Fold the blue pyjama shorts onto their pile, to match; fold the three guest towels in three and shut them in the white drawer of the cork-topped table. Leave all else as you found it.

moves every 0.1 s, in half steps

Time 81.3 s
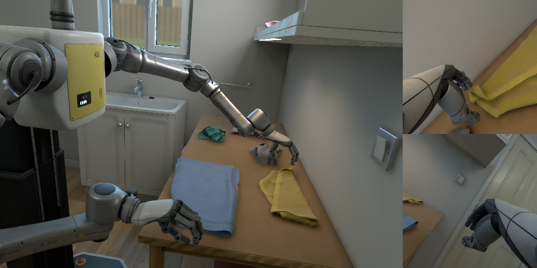C519 R505620388570571491569429482024t515531634i525571635m506571635r489571632e380603347 L608629537521598498408520534064t512489634i525409635m507409635r489408631e498546570

L480428510499498506500e500420523
L468440506500496507500e499422522
L450448503499494510500e484428534
L429454504500494512500
L411460504500494512500
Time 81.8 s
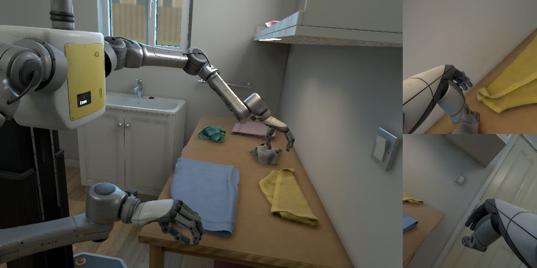C519 R505620388570571491569429482024t515531634i525571635m506571635r489571632e380602348 L598614539515599498406515530064t512489634i525409635m507409635r489408631e494529581

L403470504499496510500
L411482501499496510500
L431492499
L460496497
L485500498
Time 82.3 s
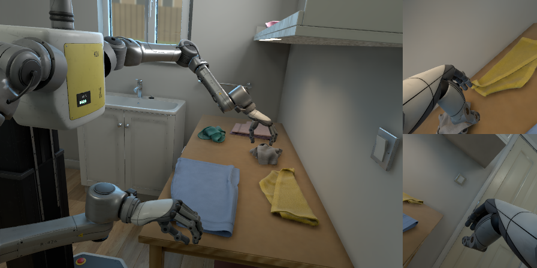C519 R505620388570571491569429482024t515531634i525571635m506571635r489571632e380602348 L580610540510600499404510527064t512489634i525409635m507409635r489408631e484523592

L497500499499500503500
hold
hold
L497496499
Rr500501500 Li500501500
